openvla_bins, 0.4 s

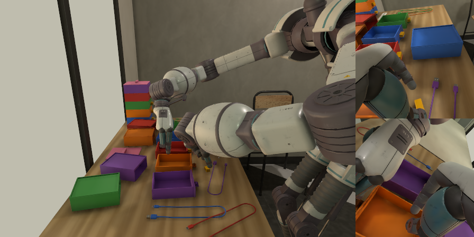R -41 122 974, 4 95 31, -2 31 -95, 2, tips 22 42 153, 24 75 155, 8 54 93. L 114 170 961, 40 82 40, 29 30 -91, 25, tips 22 -26 153, 22 -90 155, 8 -54 93. Base. Camera 509, -3 -95 -31

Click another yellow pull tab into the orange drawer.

128 128 128 128 128 128 4 128 128 128 128 128 128 128 128 128 129 126 127 125 126 134 54 128 128 128 128 128 128 128 128 128 128 128 128
